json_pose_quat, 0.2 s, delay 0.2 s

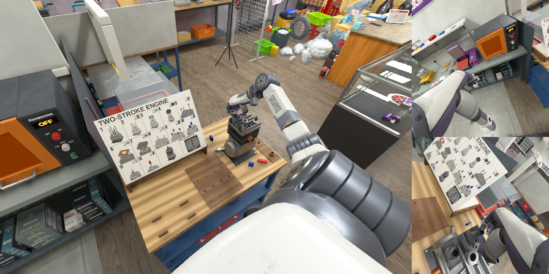R 490 -618 241, -1 0 -100, 94 34 -1, 2, tips 16 34 106, 19 57 107, 6 44 71, -10 40 63, -21 39 58. L 395 465 515, 0 -17 -98, -100 -1 0, 96, tips 15 12 123, 21 -106 124, 4 -106 125, -13 -107 122, -28 -104 102. Base. Head -44 47. Camera 107 -57 816, 49 -47 -73, -70 -72 0
{"right": {"position": [0.490, -0.618, 0.241], "rotation": [0.005, -0.574, -0.819, 0.002], "gripper": 0.002, "thumb": [0.016, 0.034, 0.106], "index": [0.019, 0.057, 0.107], "middle": [0.006, 0.044, 0.071], "ring": [-0.010, 0.040, 0.063], "little": [-0.021, 0.039, 0.058]}, "left": {"position": [0.395, 0.465, 0.515], "rotation": [0.061, 0.706, -0.702, 0.062], "gripper": 0.096, "thumb": [0.015, 0.012, 0.123], "index": [0.021, -0.106, 0.124], "middle": [0.004, -0.106, 0.125], "ring": [-0.013, -0.107, 0.122], "little": [-0.028, -0.104, 0.102]}, "base": [0.000, 0.000, 0.000], "head": [-0.770, 0.819]}

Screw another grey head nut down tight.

{"right": {"position": [0.487, -0.617, 0.241], "rotation": [0.003, -0.878, -0.479, 0.001], "gripper": 0.000, "thumb": [0.022, 0.065, 0.082], "index": [0.026, 0.029, 0.084], "middle": [0.006, 0.044, 0.066], "ring": [-0.010, 0.040, 0.059], "little": [-0.020, 0.040, 0.055]}, "left": {"position": [0.395, 0.466, 0.514]}}
